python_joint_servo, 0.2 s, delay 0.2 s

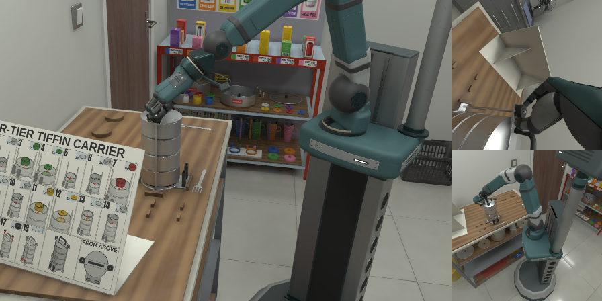R joints 36 10 117 5 -45, 502 -332 1147, 0 -53 -85, 100 -2 2, 14, tips 15 26 124, 15 67 126, 6 43 74. Torso joints 701. Base. Camera 1325 459 1620, -74 -51 -45, -59 80 6
arm.servo_j([0.620, 0.173, 2.038, 0.092, -0.787])
arm.gripper.move(0.014)
arm.move_thumb(0.015, 0.026, 0.124)
arm.move_index(0.015, 0.067, 0.126)
arm.move_middle(0.006, 0.043, 0.074)
torso.move(0.701)
base.move(0.000, 0.000, 0.000)

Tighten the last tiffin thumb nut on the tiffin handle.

arm.servo_j([0.606, 0.149, 2.133, -0.080, -0.979])
arm.gripper.move(0.000)
arm.move_thumb(0.016, 0.036, 0.121)
arm.move_index(0.017, 0.054, 0.122)
arm.move_middle(0.006, 0.043, 0.071)
